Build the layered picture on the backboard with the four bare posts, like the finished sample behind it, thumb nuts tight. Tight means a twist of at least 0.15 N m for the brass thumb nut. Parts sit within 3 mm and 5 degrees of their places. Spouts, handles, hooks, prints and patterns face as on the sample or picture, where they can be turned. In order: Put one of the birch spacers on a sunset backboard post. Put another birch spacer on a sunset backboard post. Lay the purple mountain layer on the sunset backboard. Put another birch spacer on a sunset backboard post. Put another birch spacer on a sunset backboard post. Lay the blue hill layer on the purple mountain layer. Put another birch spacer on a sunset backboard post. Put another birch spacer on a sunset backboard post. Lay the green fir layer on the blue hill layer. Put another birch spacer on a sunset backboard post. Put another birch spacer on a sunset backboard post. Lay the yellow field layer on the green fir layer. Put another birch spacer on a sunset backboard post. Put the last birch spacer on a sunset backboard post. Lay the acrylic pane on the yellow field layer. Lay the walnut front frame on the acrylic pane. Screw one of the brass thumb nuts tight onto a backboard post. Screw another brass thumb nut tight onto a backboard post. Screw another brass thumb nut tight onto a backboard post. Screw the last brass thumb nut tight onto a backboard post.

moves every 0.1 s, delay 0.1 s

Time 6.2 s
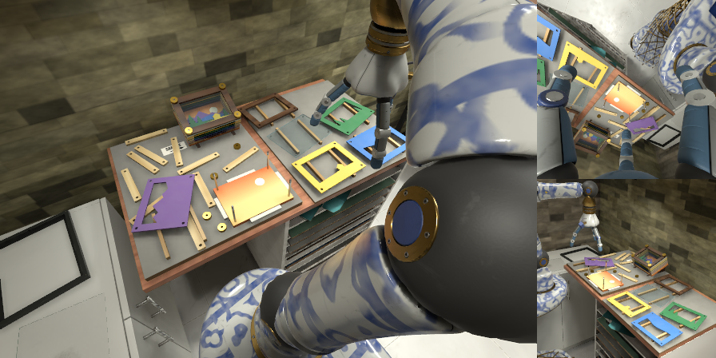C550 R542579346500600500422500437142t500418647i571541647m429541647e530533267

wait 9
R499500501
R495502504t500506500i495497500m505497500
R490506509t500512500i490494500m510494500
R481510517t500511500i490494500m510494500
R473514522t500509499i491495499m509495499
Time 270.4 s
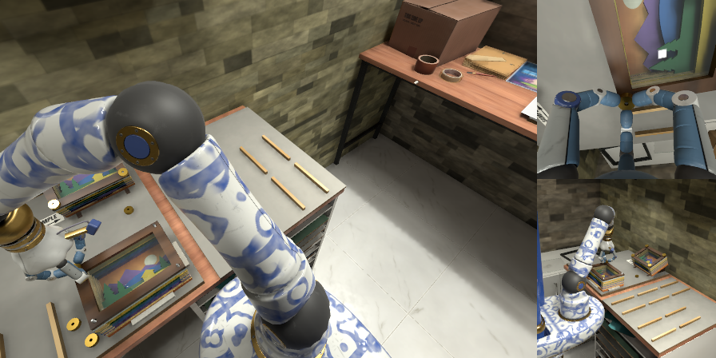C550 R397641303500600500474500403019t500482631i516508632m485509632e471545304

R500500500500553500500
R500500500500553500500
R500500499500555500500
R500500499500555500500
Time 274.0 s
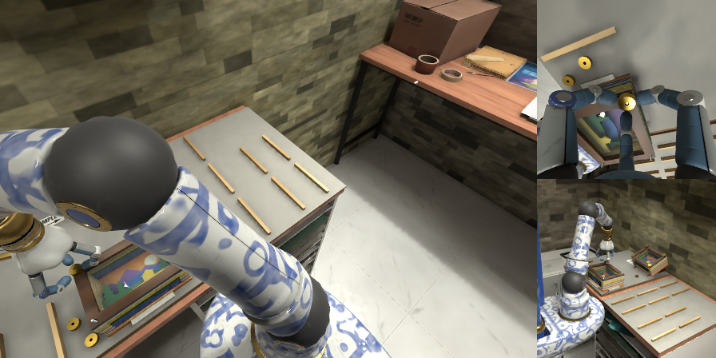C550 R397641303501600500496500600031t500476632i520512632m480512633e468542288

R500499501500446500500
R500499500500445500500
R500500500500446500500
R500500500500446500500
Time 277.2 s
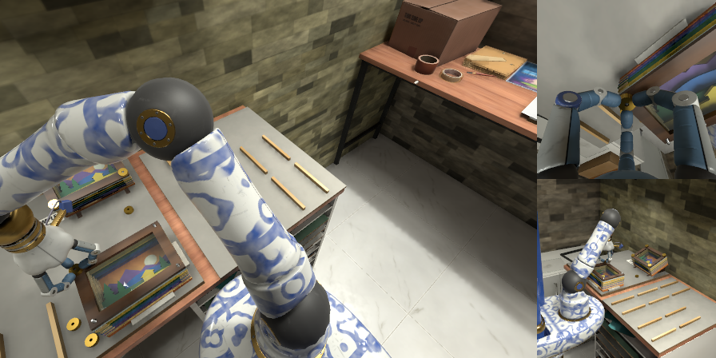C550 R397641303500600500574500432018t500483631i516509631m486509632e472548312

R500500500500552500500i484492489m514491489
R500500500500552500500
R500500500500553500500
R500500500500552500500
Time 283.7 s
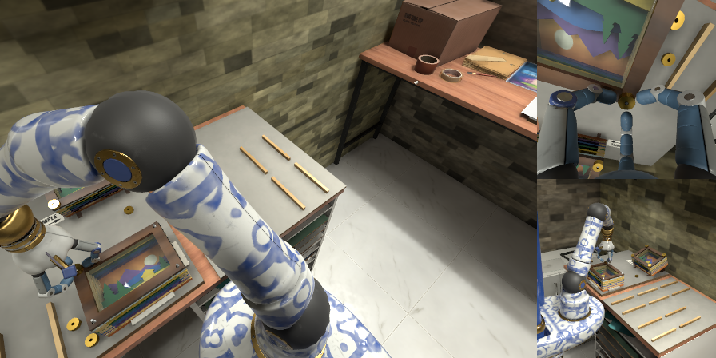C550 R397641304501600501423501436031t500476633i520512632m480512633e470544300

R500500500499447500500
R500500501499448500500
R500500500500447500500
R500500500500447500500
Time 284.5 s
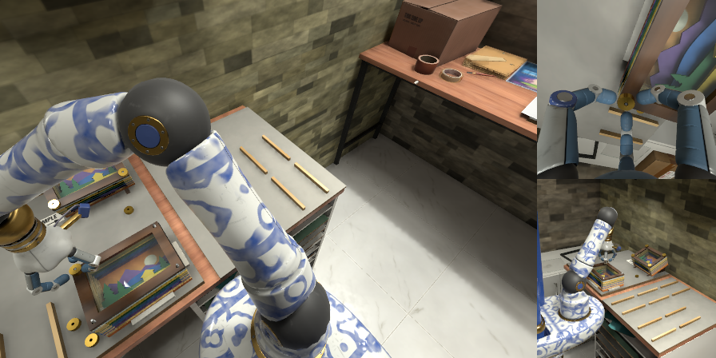C550 R397641303501600501568500427031t500476633i520512632m480512633e472548312

R500500500499450500500
R500500500499459500500
R500501501500470500500t500503500i498499500m502498500
R500501500500484500500t500506500i496498500m504497500
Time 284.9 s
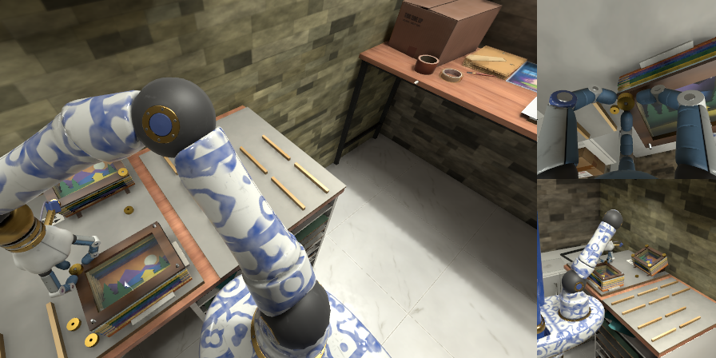C550 R397641303501600500599499486031t500476633i520512632m480512633e472551317

hold
R500500500t500504500i496498500m505498500
R500500500500504500500t500498500i496498500m505498500
R501500500500523500500m500500499
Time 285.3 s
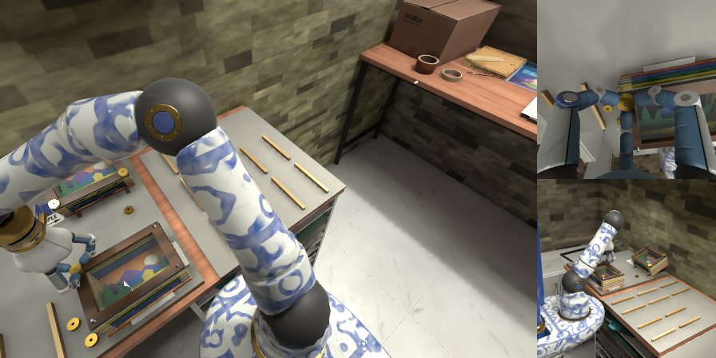C550 R397641303501600500600499495022t500481633i516510632m484510633e472551318

R501500500500544500500t500502498i497498498m503498497
R500500500501553500500t500508496i491495494m510494493
R499500500501554500500t500513493i486493489m515490489
R500500500500553501500t500512493i485493489m515488488
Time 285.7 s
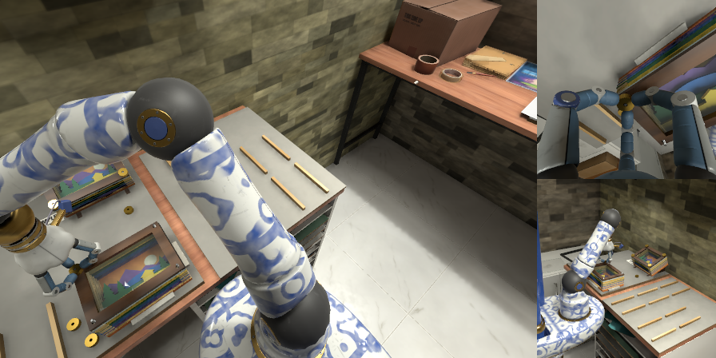C550 R397641303501600501576500436019t500482632i515506632m486512632e471548311

R500500501500554501500t500508495i487498493m509488492
R500500501500555500500i486499492m508487492
R500500500500550500500t500509494i484499491m509486490
R500500500501531500500t500511493i482498489m511485488
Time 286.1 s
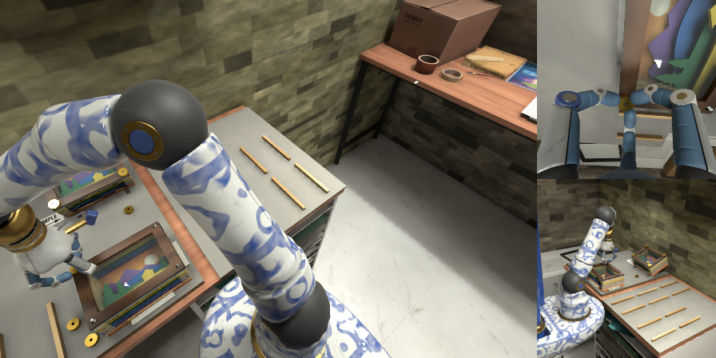C550 R397642304500600500505500400019t500482632i517505631m488513632e471545305

R501500500500511500500m511484488
Ri481498489
Ri481499489m511483488
R501500500500503500500
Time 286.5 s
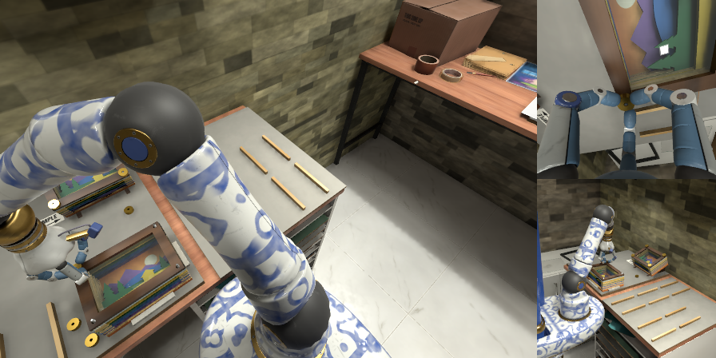C550 R397642303500600500487500401019t500482632i516505631m488513632e471545305

R500500501500517500500
R500500501500531500500
R501500500500537500500i481500489m511482488
R501500500500536500500
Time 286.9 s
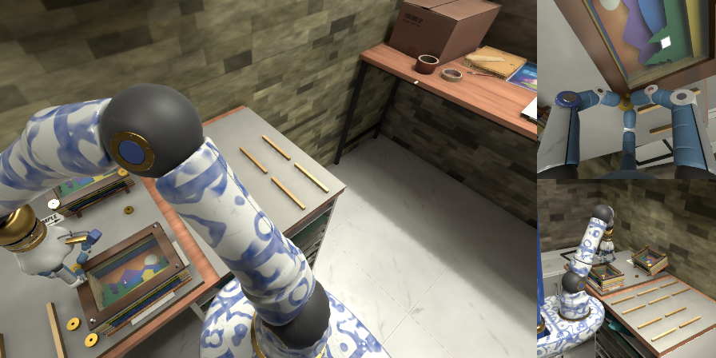C550 R397642304500600500457500410019t500482632i516505631m488513632e471544302

R501500500500522499500m510481487
R501500500500508499500
hold
Ri481501489m510480487
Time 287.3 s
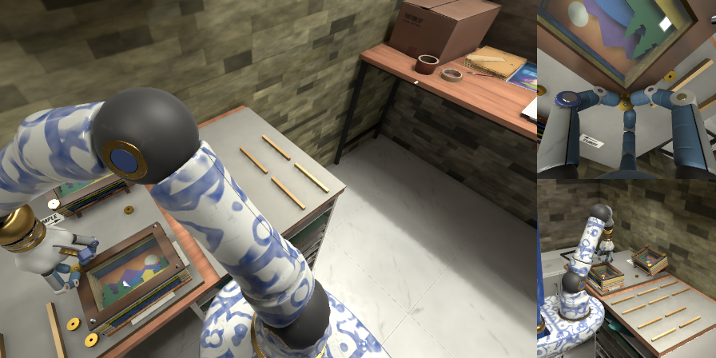C550 R397641304501600500435501424019t500482632i515506631m488513632e470544301

Rt500509495i486497492m510486490
Rt500503498i495500497m503495497
R501499501t500499500i501500500m499500500
Rt500498500i501501500m499501500
R500498500t500497500i502501500m498500500
R500497500t500497500i502501500m497500500
R500495500t500495500i505503500m494501500
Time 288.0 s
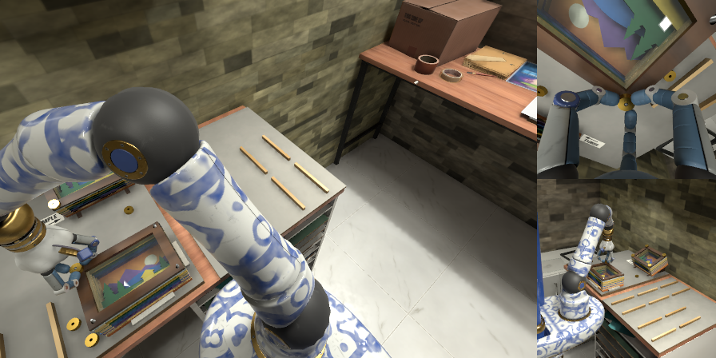C550 R397641304501600500434501425023t500480632i517507631m486514633e471544301

R500490500t500495500i505505501m493501500
R500487500i504505501m494500500
R500488500m496499500
R500490500
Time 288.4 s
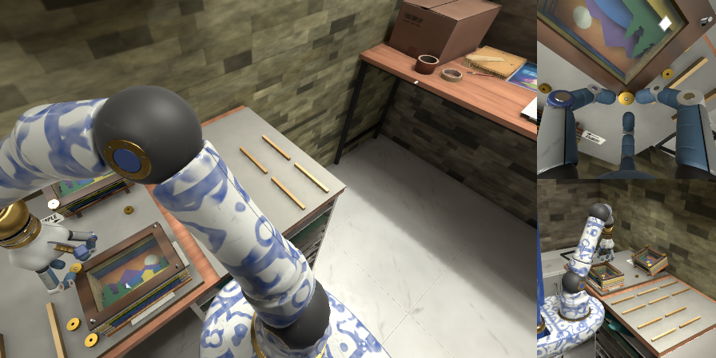C550 R397636304501600500434501425034t500475632i522511632m479514633e472543300

R500494500m499499500
hold
Ri500501500
hold
R501500501
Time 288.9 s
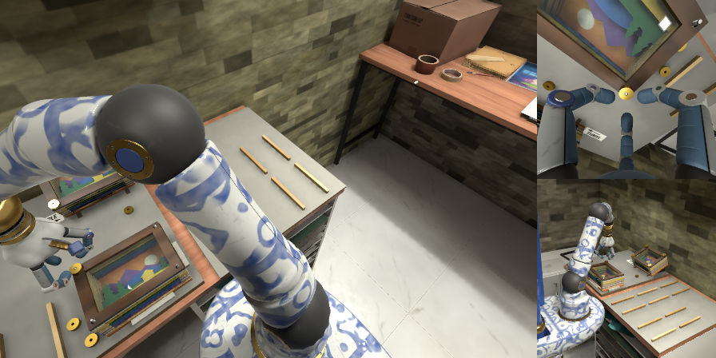C550 R397634304501600500434501425035t500474632i522513632m478513633e472543300

R501500506500499500500
R501499514500498500500
R501501526500497500500
R502504535500495500500
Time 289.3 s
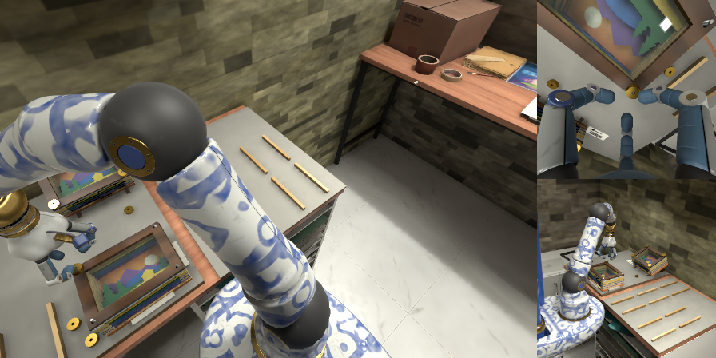C550 R397635310501600500437501423035t500474632i522513632m478513633e473543302

R503509542500494501500
R503513545500494501500
R503516544500494500500
R502519542501495500500
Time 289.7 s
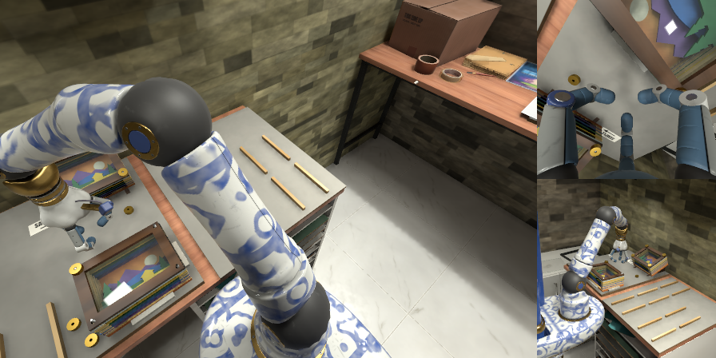C550 R399640329501600500444500417035t500474632i522513632m478513633e472547311

R502523541501495500500
R503524540500494500500
R503523538500495501500
R502520533501496501500
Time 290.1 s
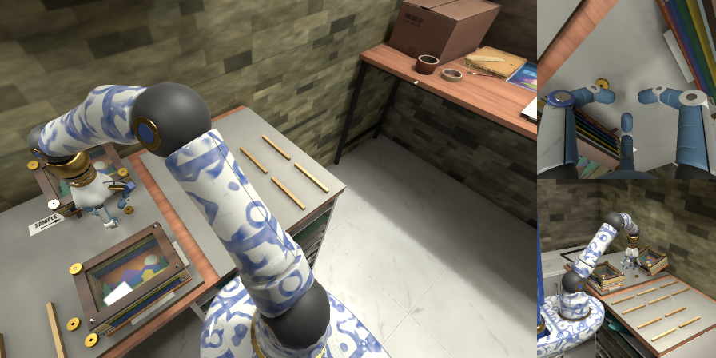C550 R400650347501600499451500413035t500474632i522513632m478513633e469555321

R502515523501497500500
R501510514500498500500
R500504507
hold
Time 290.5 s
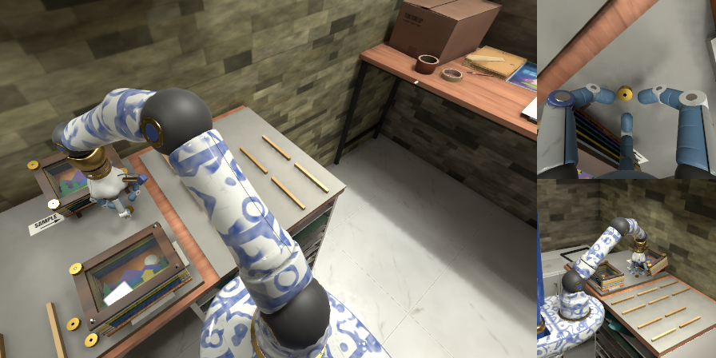C550 R400655354501600499454500411035t500474632i522513632m478513633e468559325

hold
hold
hold
R501504500
R501508500501500500500
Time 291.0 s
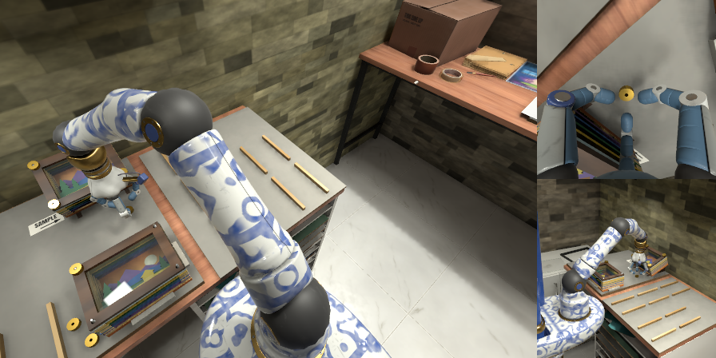C550 R400655354501600500454500411035t500474632i522513632m478513633e468559325

R500511500
R500513499
R500511500
R500506500
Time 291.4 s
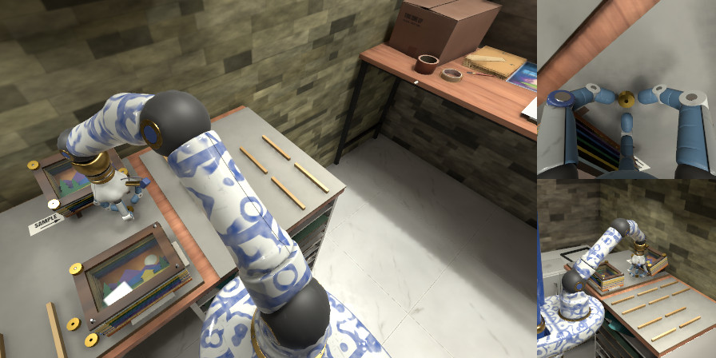C550 R400661354501600500454501411035t500474632i522513632m478513633e467561326

R500502500
hold
Rt500503500i498499500m502498500
Rt500505500i496497500m504497500
hold
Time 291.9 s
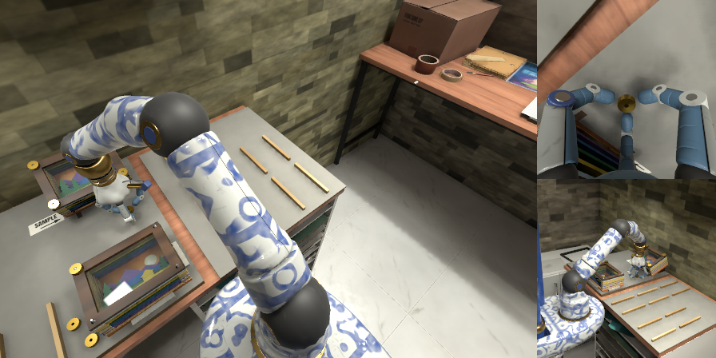C550 R400662354501600500454501411033t500476632i521513632m479513633e467561326

Rt500503500i496497500m504497500
Rt500503501i496498500m504497500
Ri496498500m504498500
Rt500503500i496498500m505498500
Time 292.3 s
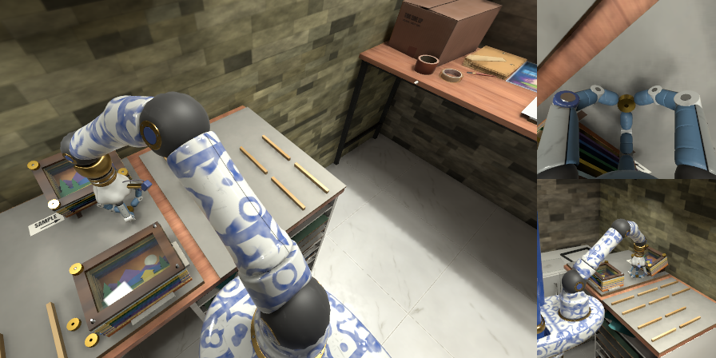C550 R400662354501600500454501411023t500480633i517509633m483509633e467561326

Rt500500499i498499499m502499499
Rt500502498i496498497m504498497
Rt500504497i493496495m507496495
Rm507496495
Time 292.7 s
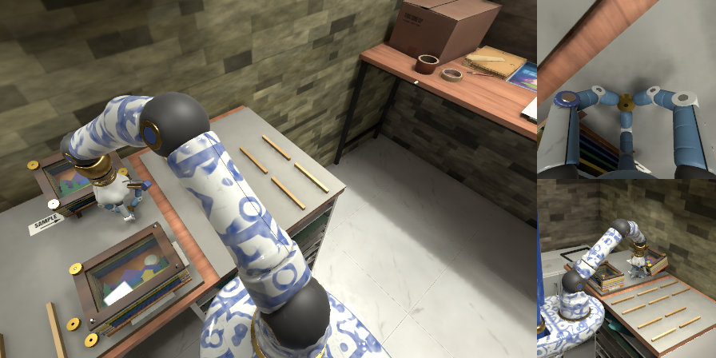C550 R400662354501600500454501411021t500481632i516509633m484509633e467561326

R500498500
R500495500
R500490500
R500486500
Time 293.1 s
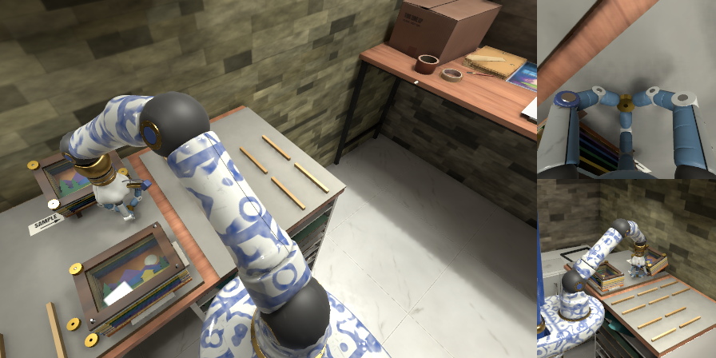C550 R400660354501600500454501411020t500481632i515508632m485508632e467560326

R500487500
R500490500
R500494500
hold
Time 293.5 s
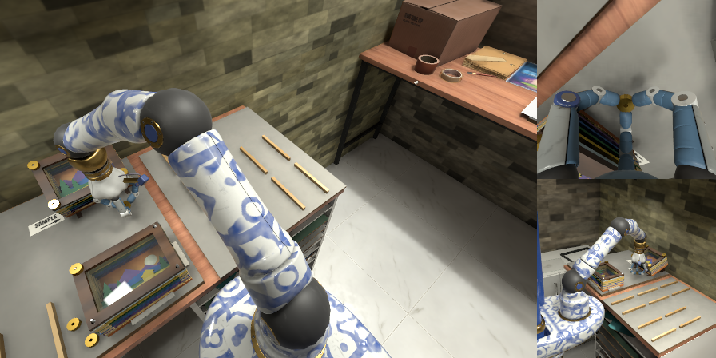C550 R400655354501600500454501411020t500481632i515508632m485508632e468559325

hold
hold
R503494498500497500500
R506487496500493500500
